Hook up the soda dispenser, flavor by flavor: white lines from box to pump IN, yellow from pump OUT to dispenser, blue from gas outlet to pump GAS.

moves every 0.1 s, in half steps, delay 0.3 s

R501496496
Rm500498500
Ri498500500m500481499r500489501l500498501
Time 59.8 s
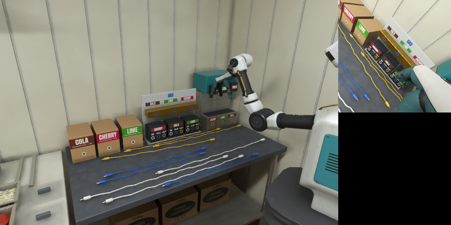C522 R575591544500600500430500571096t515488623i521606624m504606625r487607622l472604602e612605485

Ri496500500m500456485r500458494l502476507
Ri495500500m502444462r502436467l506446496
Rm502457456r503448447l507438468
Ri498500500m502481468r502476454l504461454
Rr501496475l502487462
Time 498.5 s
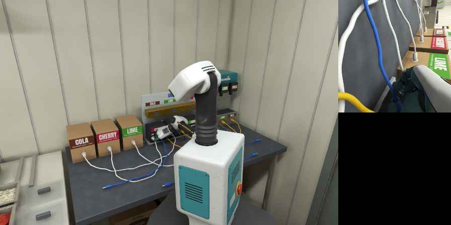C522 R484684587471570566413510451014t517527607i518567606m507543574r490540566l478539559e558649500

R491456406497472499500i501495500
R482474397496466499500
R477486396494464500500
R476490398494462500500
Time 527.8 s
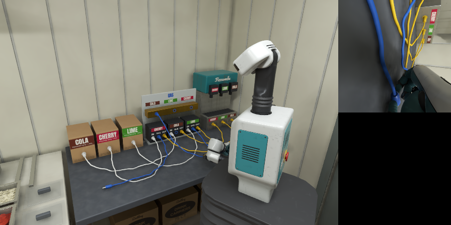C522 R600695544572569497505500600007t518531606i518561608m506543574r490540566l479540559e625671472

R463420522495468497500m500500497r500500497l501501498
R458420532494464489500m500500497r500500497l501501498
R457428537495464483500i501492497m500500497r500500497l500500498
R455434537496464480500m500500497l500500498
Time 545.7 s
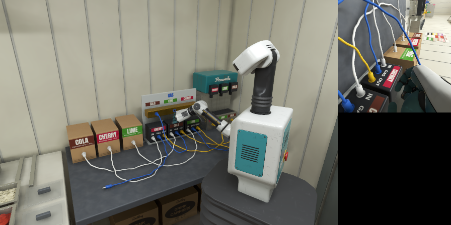C522 R512653593460564565417505444012t517528606i518566608m506543574r490540566l478539559e601648522

R502496388481470492500
R504510387482468491500
R502516388487468492500
R496518390497468497500
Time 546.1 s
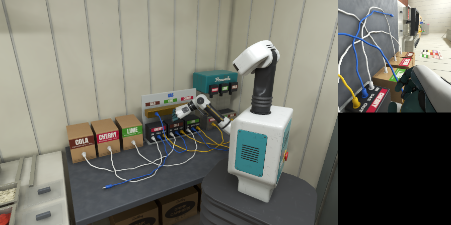C522 R511645574452570552428502430012t517528606i517566608m506543574r490540566l478539559e603646524

R491522394507470502500
R497546411514480504500
R507574429515494501500
R520592445508506498500
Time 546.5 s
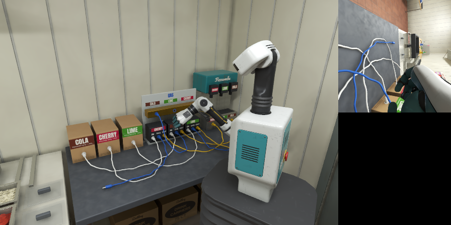C522 R510648552445575537445501417012t517528606i517566608m506543574r490540566l478539559e605649521

R530590455502510493500
R529572466498510492500
R523552474498508492500
R512526486
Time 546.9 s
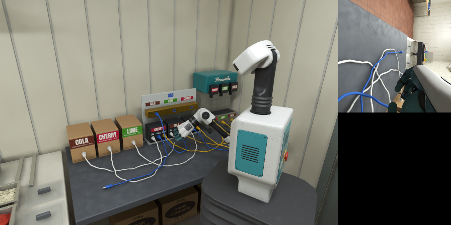C522 R512663539444572541447507415012t517528606i517566608m506543574r490540566l478539559e609660508

R504508492499502496500
hold
hold
R499498498
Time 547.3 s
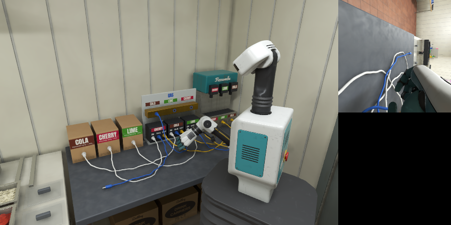C522 R517672535449574543444508418012t517528606i517566608m506543574r490540566l478539559e614664499

hold
hold
R497498499
R497500499
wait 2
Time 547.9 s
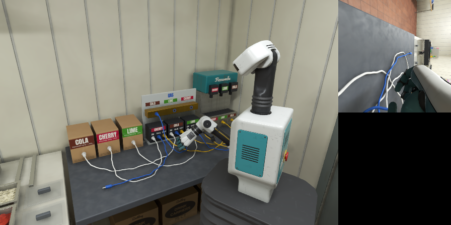C522 R517672535449575542444508418012t517528606i517566608m506543574r490540566l478539559e614664499

hold
B501502504
B503506516
B505512532
R494496495500500500500 B508518547
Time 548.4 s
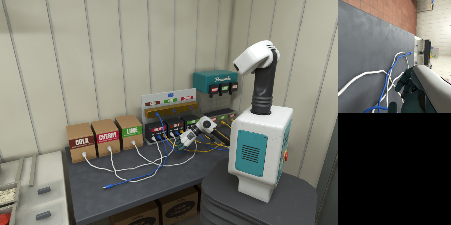C522 R516673535449575542444508418012t517528606i517566608m506543574r490540566l478539559e613665499

B510523558
R495498497 B511526565
B511528569
B511526566
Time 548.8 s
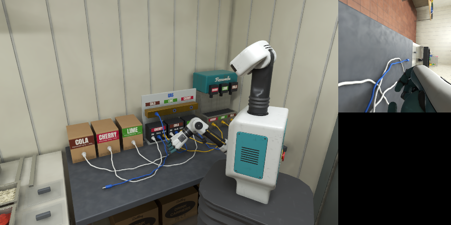C522 R499672524445575536453508412012t517528606i517566608m506543574r490540566l478539559e602665498

B510524560
B508519549
B505514535
B503507519
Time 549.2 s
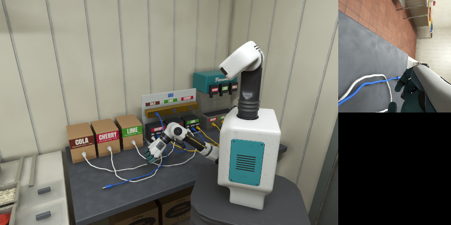C522 R469673498439575525471508405012t517528606i517566608m506543574r490540566l478539559e576665494

hold
hold
hold
hold
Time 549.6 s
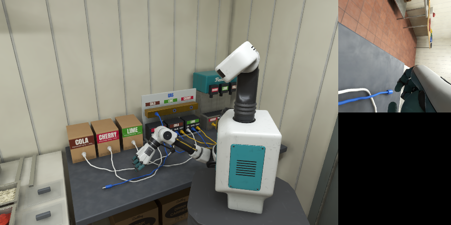C522 R458672485437575519480508402012t517528606i517566608m506543574r490540566l478539559e563664491

hold
R482496489500494500500
R464496484498488501500
R443496478497478503500
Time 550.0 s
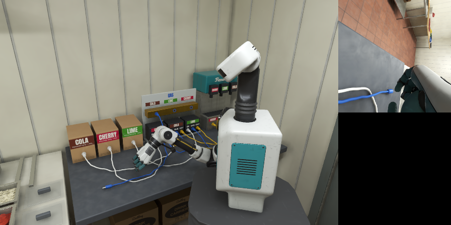C522 R459673486437575519480508402012t517528606i517566608m506543574r490540566l478539559e562664490

R431498476497472503500
R428496472495466506500
R431496474495464506500
R436496476495464506500
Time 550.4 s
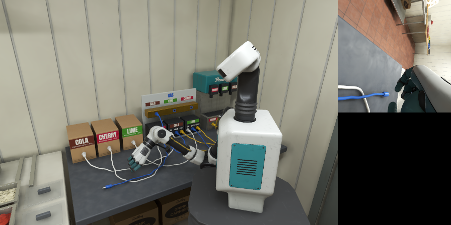C522 R451672483434574511490506401012t517528606i517566608m506543574r490540566l478539559e554666486

R438498476495466504500
R437502474495464504500
R437510474495466504500
R445530478495468506500
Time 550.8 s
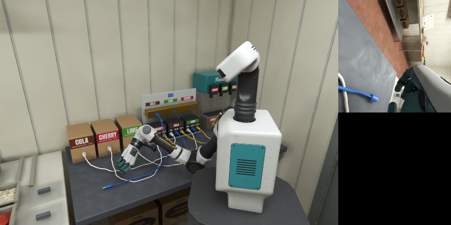C522 R437673478431572493514503401012t517528606i517566608m506543574r490540566l478539559e536662482

R457548484497474505500
R479552492499484503500
R494544495
R501524497500498500500
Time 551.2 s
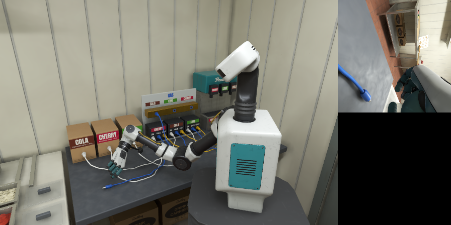C522 R425677473433570475536500407012t517528606i517566608m506543574r490540566l478539559e519654478

hold
R501496497
hold
hold
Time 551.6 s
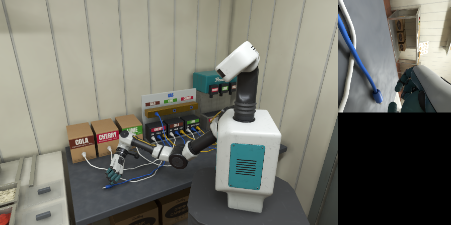C522 R423685472434569470541500409012t517528606i517566608m506543574r490540566l478539559e515651477

hold
hold
hold
R502496499
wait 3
R501506497
R502520499
R502534499
R500540500501502502500
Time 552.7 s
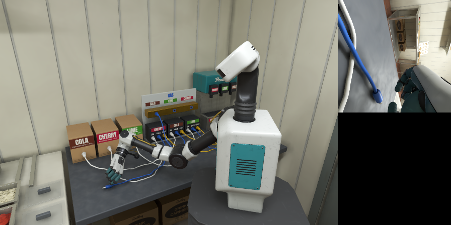C522 R423685472434569470541500409012t517528606i517566608m506543574r490540566l478539559e514651477

R499536498
R501526497
R503512497
hold
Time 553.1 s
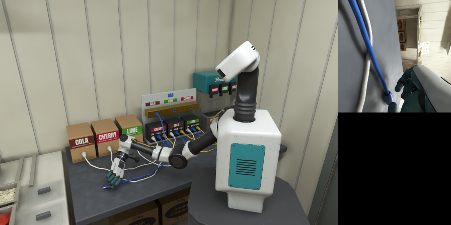C522 R423692473434569471540500409012t517528606i517566608m506543574r490540566l478539559e514651477

hold
hold
Rt500504500i500495500
hold
Ri501495500
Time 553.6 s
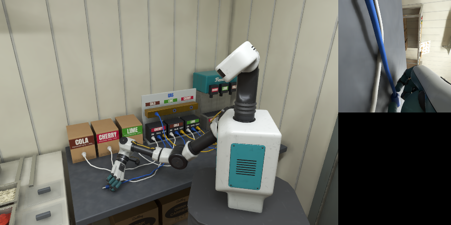C522 R423695472433569471540500408012t517528606i517566608m506543574r490540566l478539559e514651476

Rt501502500i501495500
Rt500502500i501495500
Rt500498499i500499499
Rt500501498i500497498m500500499r500500499
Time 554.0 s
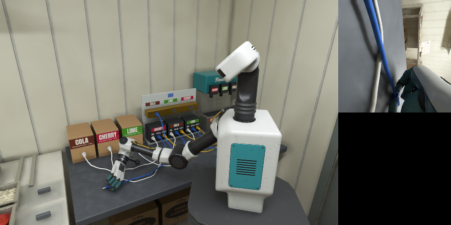C522 R423695472433569471540500408006t517532607i518561608m506543574r490540566l478539559e514651476

Rt501505497i501495496m500500497r500500497l501500497
Rt501505498i501496498
Rt500503499i500497499m500500497r500500497
Rm500500497r500500497l501501497
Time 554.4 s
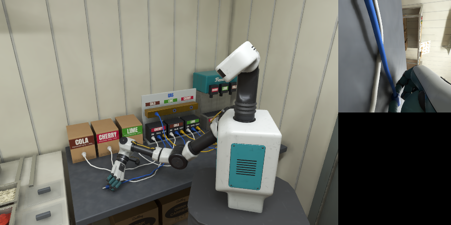C522 R423695472433569471540500408005t517531606i518559607m506543574r490540566l478539559e514651476

Rm500500497
Rm500500497r500500497
Rt500501499m500500497r500501498l500501498
hold
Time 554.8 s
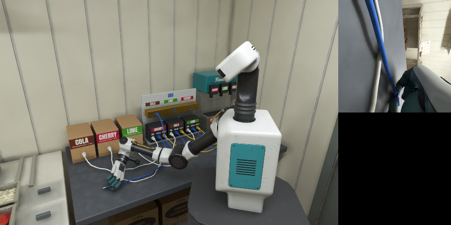C522 R423695472433569471540500408004t518533606i518560608m507544570r490540562l479539555e514651476

R501494497t500502499i501495498m500501498r500501499
R502474499503502495500t500505498i501493497m500501498r500501498l500501499
R504450501503504491500t500506497i501492496m500501498
R509418508503512491500t500507497i501491496m500501498r500501498l500501499
R517400515503520495500i502491496m500500498l500500499
R522392524501526502500r499501498l500500499
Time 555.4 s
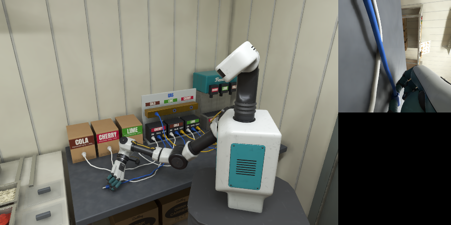C522 R423694473434570472540500408004t518533606i518560608m507544566r490541559l479541553e514651476

R526394529497530505500t501509496i502490495m500500499
R527396538498532507500t501511495i502488493
R528400543498534507500t501512494i502487492r500501499
R526408550499536504500t501514493i503485491
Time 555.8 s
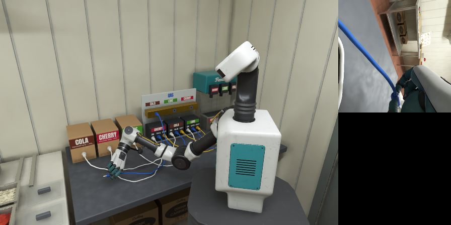C522 R425677476434572481529501404004t518533606i519559608m507545563r490542557l478541552e519654479

R526412555498538501500t502516492i504484490
R525416559499538498500t501515492i503485490
R526418561499538498500t501510495i502489494m500500499l500501499
R526420561499538498500t501507496i502491495
